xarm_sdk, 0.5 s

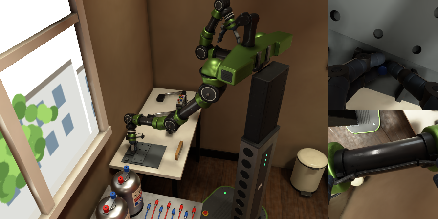R 276 -196 1551, 0 0 -100, 100 0 0, 126, tips 0 -75 146, 12 74 147, -12 74 147. L 589 422 875, 3 -2 -100, -72 69 -3, 6, tips 0 13 145, 12 -6 147, -12 -13 147. Base. Camera -663 1274 2261, 60 -56 -58, -71 -70 -5
right.set_servo_cartesian([275.6, -196.1, 1551.2, -179.8, 0.0, 90.0])
right.set_gripper_position(850)
right.move_thumb(0.0, -74.8, 145.6)
right.move_index(11.5, 73.6, 146.7)
right.move_middle(-11.5, 73.6, 146.7)
left.set_servo_cartesian([588.6, 422.1, 875.4, -178.2, 0.4, -133.8])
left.set_gripper_position(37)
left.move_thumb(0.0, 13.1, 145.4)
left.move_index(11.5, -6.4, 146.5)
left.move_middle(-11.5, -12.7, 146.7)
base.move(0.0, 0.0, 0.0)

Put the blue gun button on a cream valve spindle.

right.set_servo_cartesian([275.5, -195.9, 1551.2, -179.8, 0.0, 90.0])
left.set_servo_cartesian([587.2, 417.0, 894.4, -178.1, 0.3, -136.0])
left.set_gripper_position(0)
left.move_thumb(0.0, 5.3, 143.4)
left.move_index(11.5, -3.7, 144.9)
left.move_middle(-11.5, -4.6, 144.2)
base.move(-0.2, 0.0, 0.0)
